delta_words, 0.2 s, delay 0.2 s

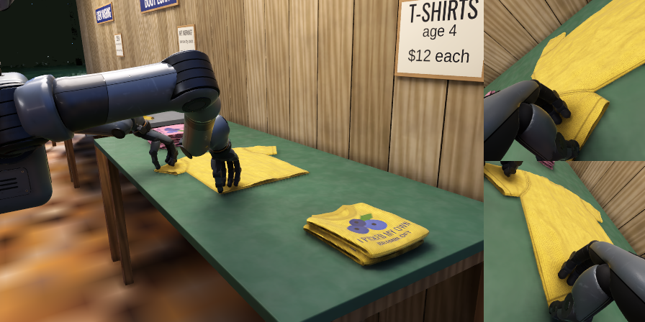R -74 420 1153, -1 100 -1, 28 1 96, 36, tips 17 21 124, 26 73 125, 6 73 125, -15 74 121. L -290 413 1377, 1 100 1, -78 2 -63, 36, tips 17 -21 124, 26 -72 124, 6 -73 125, -15 -73 121. Base. Camera 441, -1 29 96, 100 4 0

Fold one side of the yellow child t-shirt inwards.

R down 5t500500500i500500500m500500500r500500500 L right 1 down 5 near 1 open 1t500500500i500500500m500500500r500500500
